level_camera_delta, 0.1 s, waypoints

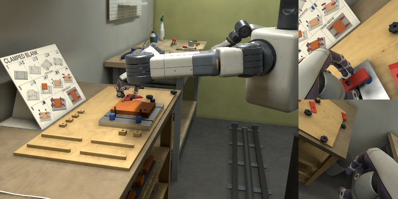R 349 332 1743, -5 100 1, -93 -5 36, 17, tips 15 25 124, 15 69 125, 6 43 74, -10 41 66, -22 39 59. L -82 421 1466, -3 100 -1, 98 3 -21, 34, tips 15 -22 125, 24 -71 126, 6 -71 125, -10 -41 62, -21 -39 56. Base. Camera 494, 1 29 96, 100 -3 0

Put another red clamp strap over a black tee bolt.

R500501501501500501499t501500500i500499500m500500500r500501499l501500499 L500497500500500500499t500499500i500500500m500499500r500500503l500500504 B500500500
